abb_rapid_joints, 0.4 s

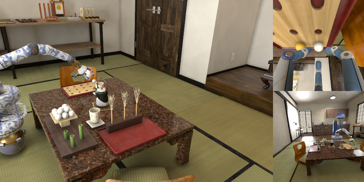R joints -3 64 7 56 -23 23 -38, 830 62 397, 63 -1 -78, 40 86 31, 46, tips 0 -31 147, 27 15 147, -27 15 146. Torso joints 45. Base. Camera 161 -1752 1099, 50 76 -40, 84 -54 2
MoveAbsJ [-2.8,63.7,6.6,56.4,-22.7,22.6,-37.8], vmax, fine, tool0;
g_MoveTo 45.7;
Set_thumb [0.0,-30.6,146.6];
Set_index [26.7,15.3,146.9];
Set_middle [-27.0,15.5,146.5];
Set_torso [45.0];
Set_base [0.0,0.0,0.0];

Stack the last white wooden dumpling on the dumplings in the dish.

MoveAbsJ [-2.2,72.5,9.1,43.5,-22.4,26.7,-41.4], vmax, fine, tool0;
g_MoveTo 41.8;
Set_thumb [0.0,-29.2,146.6];
Set_index [25.4,14.2,146.9];
Set_middle [-24.7,14.3,146.4];
